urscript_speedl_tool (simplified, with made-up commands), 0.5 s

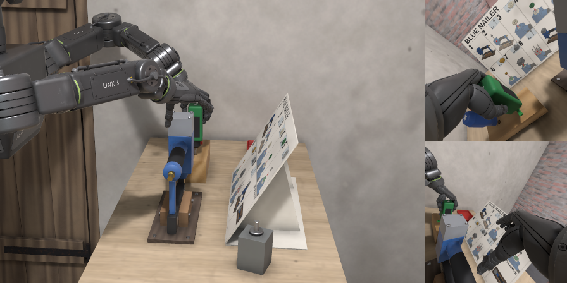R -54 370 1208, 10 88 46, 80 -34 48, 81, tips 13 -10 103, 18 89 104, 3 90 105, -11 90 102, -24 88 86. L -41 484 1521, 1 100 0, -100 1 7, 36, tips 13 -17 104, 17 -65 105, 3 -65 105, -11 -56 101, -23 -60 92. Base. Camera 1463, 1 34 94, 100 -2 0

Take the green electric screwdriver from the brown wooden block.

right: speedl(in_tool([0.001, 0.000, 0.000, 0.00, 0.00, 0.00]), a=5)
right: rq_move(0)
right: set_thumb([0.000, 0.000, 0.000])
right: set_index([0.000, 0.000, 0.000])
right: set_middle([0.000, 0.000, 0.000])
right: set_ring([0.000, 0.000, 0.000])
right: set_little([0.000, 0.000, 0.000])
left: speedl(in_tool([0.011, -0.002, -0.181, 0.00, 0.00, 0.02]), a=5)
left: rq_move(189)
left: set_thumb([0.000, 0.000, 0.000])
left: set_index([0.000, 0.000, 0.000])
left: set_middle([0.000, 0.000, 0.000])
left: set_ring([0.000, 0.000, 0.000])
left: set_little([0.000, 0.000, 0.000])
set_base([0.000, 0.000, 0.000])
